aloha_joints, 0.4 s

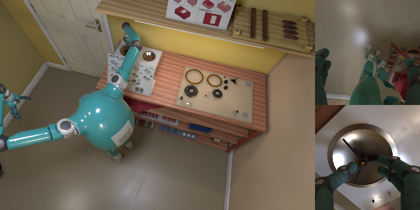R joints 86 98 -97 59 -65 80 -12, 375 -686 981, -2 0 -100, -98 21 2, 34, tips 0 -26 146, 12 25 146, -12 25 147. L joints 113 91 -70 108 -60 109 -14, 358 320 1197, 0 0 -100, 47 -88 0, 126, tips 0 75 145, 12 -74 147, -12 -74 147. Torso joints 480. Base. Camera -647 207 2313, 27 -38 -89, -78 -63 3
[1.968, 1.597, -1.217, 1.893, -1.053, 1.895, -0.246, 1.00, 0.000, 0.075, 0.145, 0.012, -0.074, 0.147, -0.012, -0.074, 0.147, 1.492, 1.714, -1.691, 1.031, -1.140, 1.391, -0.218, 0.27, 0.000, -0.026, 0.146, 0.012, 0.025, 0.146, -0.012, 0.025, 0.147, 0.480, 0.000, 0.000, 0.000]

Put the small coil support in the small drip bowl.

[1.967, 1.597, -1.217, 1.893, -1.053, 1.895, -0.247, 1.00, 0.000, 0.075, 0.145, 0.012, -0.074, 0.147, -0.012, -0.074, 0.147, 1.417, 1.921, -1.698, 1.097, -1.094, 1.374, -0.235, 0.27, 0.000, -0.026, 0.146, 0.012, 0.025, 0.146, -0.012, 0.025, 0.147, 0.480, 0.000, 0.000, 0.000]
